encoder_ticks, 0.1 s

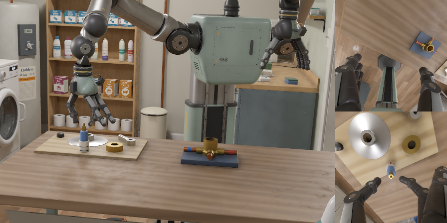R joints -16 120 -10 87 -63 31 51, 414 -641 997, 0 1 -100, 70 71 1, 41, tips 0 -32 145, 23 98 133, 0 26 146, -23 99 133. L joints 143 2 -122 84 -68 55 -102, 517 1 1192, 0 0 -100, 0 -100 0, 126, tips 0 76 145, 23 -74 147, 0 -74 147, -23 -74 147. Torso joints 722. Base. Camera 1984 -813 1393, -94 27 -22, 27 96 4
1864,3418,1935,3038,1336,2400,2631,41,0,-32,145,23,98,133,0,26,146,-23,99,133,3671,2071,663,3004,1270,2676,882,126,0,76,145,23,-74,147,0,-74,147,-23,-74,147,722,0,0,2048

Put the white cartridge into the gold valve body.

1840,3394,1940,3042,1358,2372,2640,33,0,-26,145,23,102,129,0,22,146,-23,102,129,3671,2071,663,3004,1270,2676,882,126,0,76,145,23,-74,147,0,-74,147,-23,-74,147,722,0,0,2048
